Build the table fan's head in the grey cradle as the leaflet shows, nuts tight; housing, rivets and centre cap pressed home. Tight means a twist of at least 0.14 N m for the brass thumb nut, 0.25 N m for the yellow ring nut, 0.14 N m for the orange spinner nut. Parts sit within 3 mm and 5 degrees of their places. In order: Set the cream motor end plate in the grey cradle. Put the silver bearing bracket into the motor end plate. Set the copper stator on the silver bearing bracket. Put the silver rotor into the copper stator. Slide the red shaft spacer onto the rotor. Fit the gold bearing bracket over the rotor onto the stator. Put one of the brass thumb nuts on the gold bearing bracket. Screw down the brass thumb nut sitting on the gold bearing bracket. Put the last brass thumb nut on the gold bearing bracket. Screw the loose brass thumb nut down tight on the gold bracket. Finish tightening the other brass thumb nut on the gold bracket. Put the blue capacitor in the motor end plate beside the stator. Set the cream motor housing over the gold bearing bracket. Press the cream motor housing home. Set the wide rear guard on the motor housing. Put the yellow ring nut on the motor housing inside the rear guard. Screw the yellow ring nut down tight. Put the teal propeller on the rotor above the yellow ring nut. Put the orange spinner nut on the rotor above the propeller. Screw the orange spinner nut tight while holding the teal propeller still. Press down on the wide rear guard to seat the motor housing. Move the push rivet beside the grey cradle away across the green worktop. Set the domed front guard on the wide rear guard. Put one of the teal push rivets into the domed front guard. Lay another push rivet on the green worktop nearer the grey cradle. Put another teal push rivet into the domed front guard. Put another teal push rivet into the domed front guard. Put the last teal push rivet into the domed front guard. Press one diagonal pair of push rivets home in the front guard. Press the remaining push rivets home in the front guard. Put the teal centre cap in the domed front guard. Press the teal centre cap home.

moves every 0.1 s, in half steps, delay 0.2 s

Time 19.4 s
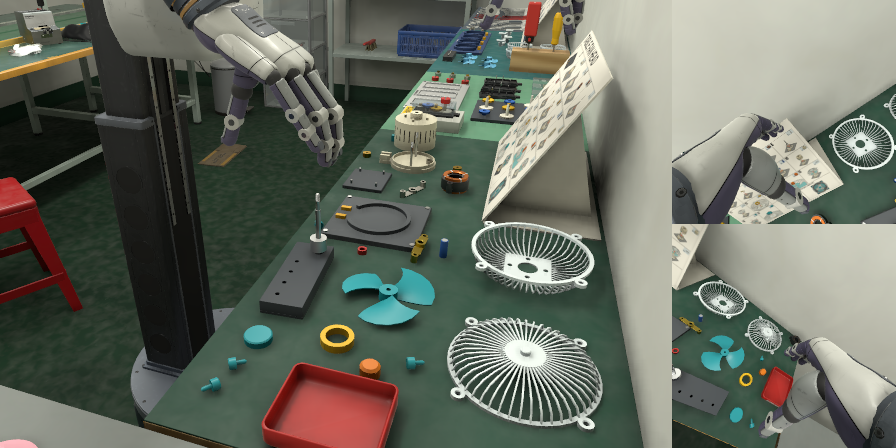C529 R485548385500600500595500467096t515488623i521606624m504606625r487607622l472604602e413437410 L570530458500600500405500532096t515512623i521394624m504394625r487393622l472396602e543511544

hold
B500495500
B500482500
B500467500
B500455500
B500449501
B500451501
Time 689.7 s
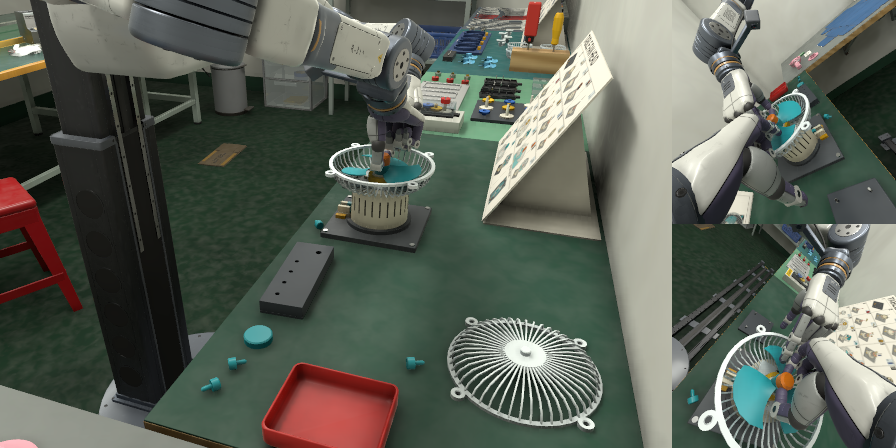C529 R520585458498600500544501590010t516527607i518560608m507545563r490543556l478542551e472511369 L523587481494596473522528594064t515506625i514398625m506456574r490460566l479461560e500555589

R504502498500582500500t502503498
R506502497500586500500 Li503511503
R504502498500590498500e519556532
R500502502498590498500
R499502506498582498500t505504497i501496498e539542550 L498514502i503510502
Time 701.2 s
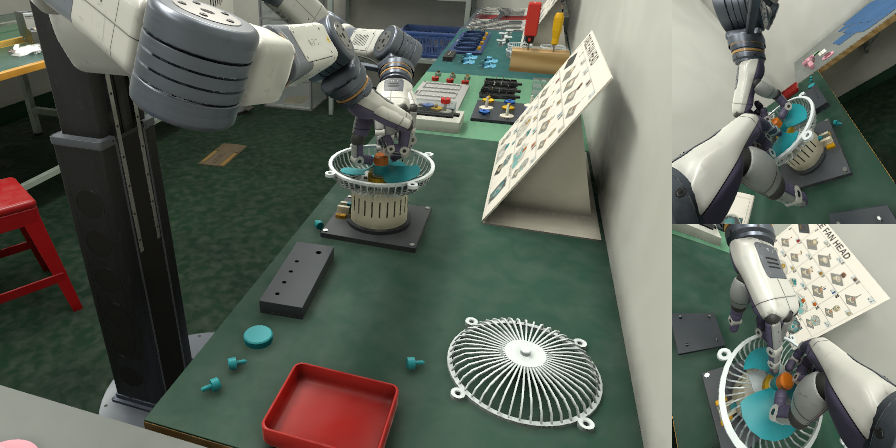C529 R519585457500600500595500533016t517525607i517569607m506543574r490541566l479539559e470525370 L521588477497594466512534593063t515506625i515399625m506456574r490460566l479461560e497558589

R506502497502504502500t500497500i501495500
R506502497502512502500i500498500
R504502498500516500500t501507497i501494497m500500499r500500499l500500499
R504502498500518500500t501516494i502488493m500500497r500500497l500500497
R504502500500520500500t501513495i502489494l501500497
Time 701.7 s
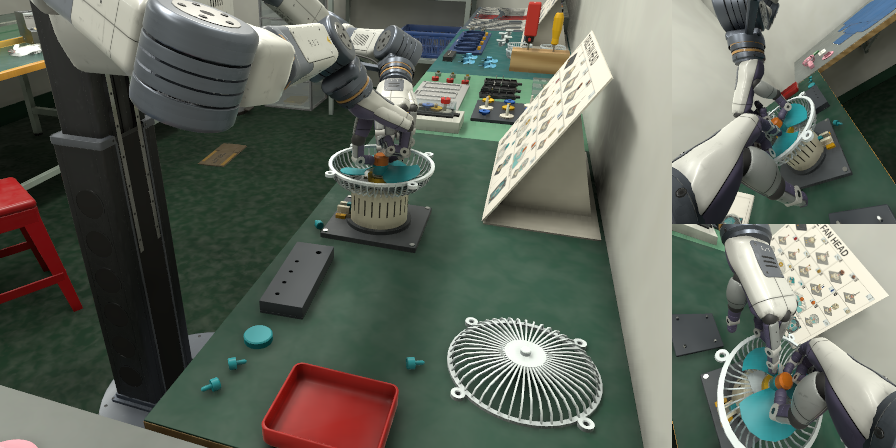C529 R519585457500600501596500529013t517525607i518563608m506543574r490541566l479539559e470526371 L521588477497594466512534593063t515506625i515399625m506456574r490460566l479461560e497558589

R504502500500520500500t501512496i502489495m500500497r500500497
R504502500500520500500t502513495i502487494m500500497r500500497l501501497
R504502500500520502500t503515493i503485492m500500497e513504513
R504504500500520502500t504517492i504483490m500500497r499500497
R506504501500520500500t504519490i504481488m500500497r499500497l500500498
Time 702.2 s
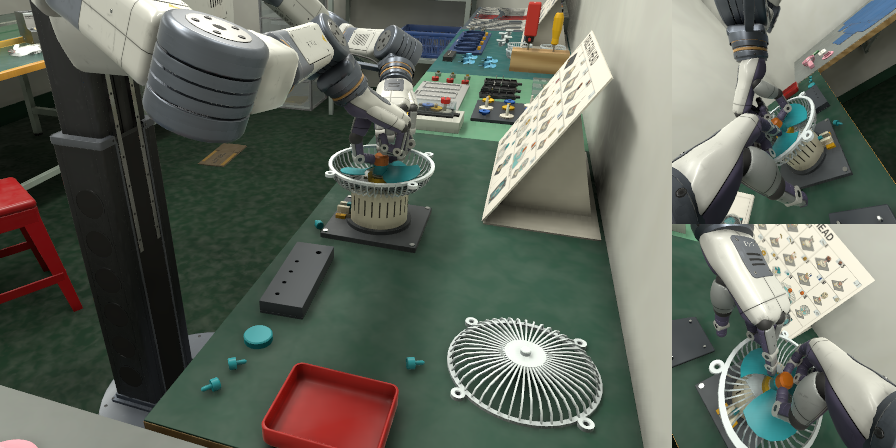C529 R519585457500600500599500513009t516529606i518562608m506543570r491541562l480539556e471529373 L521587477497594466512534593063t515506625i515399625m506456574r490460566l479461560e497558589

R504504502500520500500t504520489i504480487m500500497l500500498
R504504500500520500500m500500497r500501498
R506504499500518502500t505520489m500500497r500501498l500501498
R506504501500518502500
R504504502500520500500m500501499r500501499
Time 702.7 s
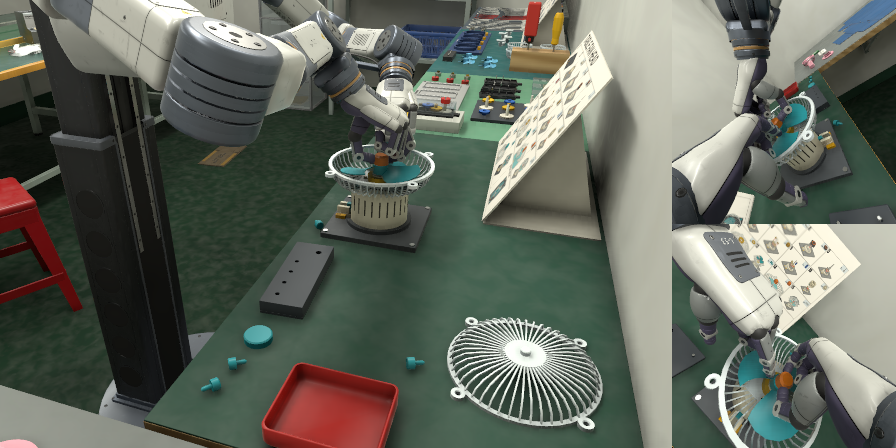C529 R519585457500600500600500495008t515530607i519562608m506543565r490541558l479540553e474531377 L521587477497594466512534593063t515506625i515399625m506456574r490460566l479461560e497558589

R504504502500520500500
R504504502500520502500
R504504500500520502500t507520488m500501499r500502499l500501500e512504517 Li504534502
R504504500500520502500
R504504500500520502500
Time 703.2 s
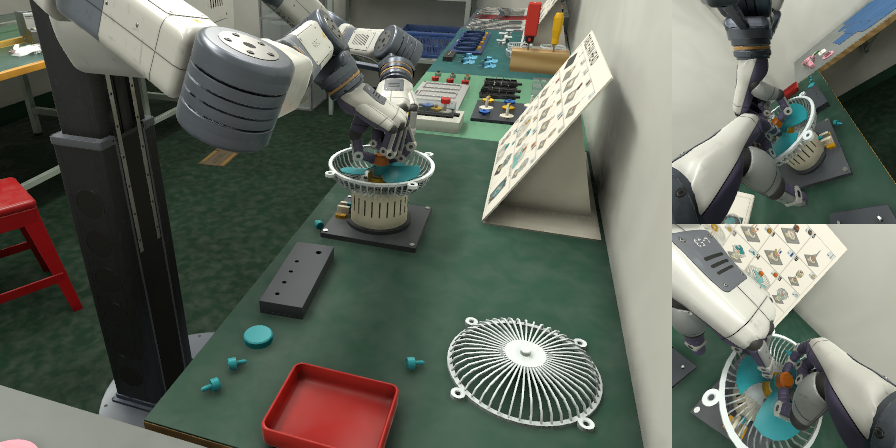C529 R519585457500600500598500478008t514530607i520562608m506544563r490542556l479541551e476534381 L521587477497594466512534593063t515506625i515399625m506456574r490460566l479461560e497558589

R504504500502520502500
R506504499500520502500
R506504499500522502500
R504504500500522502500
R504504500500520502500t509520488
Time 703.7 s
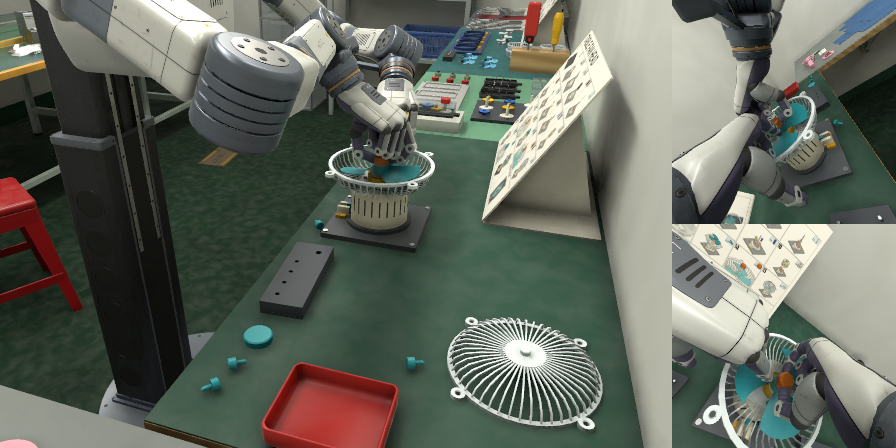C529 R519585457500600500593500462008t514530607i520562608m506545562r490543556l478542551e478536385 L521587477497594466512534593063t515506625i515399625m506456574r490460566l479461560e497558589

R504504500500520502500
R504504500500516502500
R506504499500510502500
hold
hold
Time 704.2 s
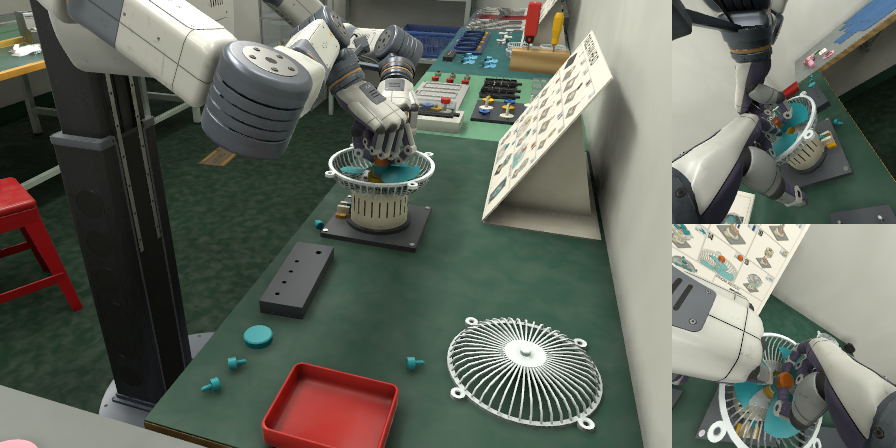C529 R519585457500600500585500447009t514530607i520562608m506545562r490543556l478542551e480539389 L522587477497594466512534593063t515506625i515399625m506456574r490460566l479461560e497557589

R504502498500500500500
hold
hold
hold
Rt509520487i502480488
